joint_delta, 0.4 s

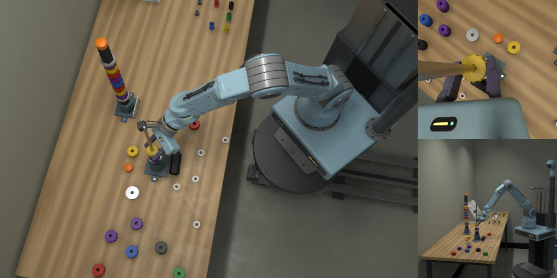R joints 8 38 -23 113 -47 -36 -121, 628 -209 877, 74 -6 -67, -9 -100 -1, 39. Torso joints 444. Base. Camera 760 268 2211, -21 -27 -94, -80 60 1

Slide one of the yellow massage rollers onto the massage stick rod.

R498514497502525486486491 B500500500
